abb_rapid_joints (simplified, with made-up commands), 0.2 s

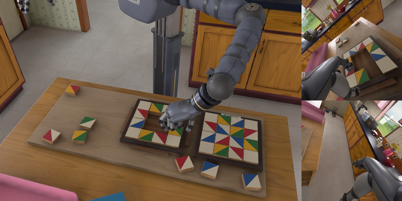R joints 101 49 -79 124 71 -92 73, 484 -158 263, 0 0 -100, 100 0 0, 96, tips 15 -12 123, 21 106 124, 4 106 125, -13 107 122, -28 104 102. L joints 89 94 -102 77 131 -67 -80, 403 575 75, 0 0 -100, -64 77 0, 54, tips 14 -12 124, 24 -81 126, 7 -81 126, -10 -41 65, -21 -39 58. Torso joints 758. Base. Camera 873 974 754, -49 -55 -68, -75 67 0
T_ROB_R: MoveAbsJ [101.4,49.5,-79.2,124.2,71.4,-91.8,72.9], v10, fine, tool0;
T_ROB_R: g_MoveTo 96.0;
T_ROB_R: Set_thumb [14.9,-12.0,123.1];
T_ROB_R: Set_index [21.1,105.6,124.2];
T_ROB_R: Set_middle [3.9,106.3,125.3];
T_ROB_R: Set_ring [-12.5,106.7,121.6];
T_ROB_R: Set_little [-28.2,104.4,102.2];
T_ROB_L: MoveAbsJ [88.6,94.2,-101.6,77.0,130.5,-66.7,-79.8], v10, fine, tool0;
T_ROB_L: g_MoveTo 54.4;
T_ROB_L: Set_thumb [14.5,-11.8,124.4];
T_ROB_L: Set_index [24.1,-81.1,125.5];
T_ROB_L: Set_middle [7.0,-81.2,125.8];
T_ROB_L: Set_ring [-9.7,-41.1,64.7];
T_ROB_L: Set_little [-21.3,-38.8,58.3];
Set_torso [757.6];
Set_base [0.0,0.0,0.0];

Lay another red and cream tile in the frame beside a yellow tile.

T_ROB_R: MoveAbsJ [101.4,49.4,-79.2,124.1,71.4,-91.8,72.9], v10, fine, tool0;
T_ROB_L: MoveAbsJ [87.6,90.2,-101.1,67.6,132.3,-65.8,-78.1], v300, fine, tool0;
T_ROB_L: Set_thumb [14.6,-12.1,124.4];
T_ROB_L: Set_index [24.1,-80.4,125.5];
T_ROB_L: Set_middle [6.9,-80.4,125.8];
T_ROB_L: Set_ring [-9.7,-40.0,65.8];
T_ROB_L: Set_little [-21.0,-38.9,58.9];
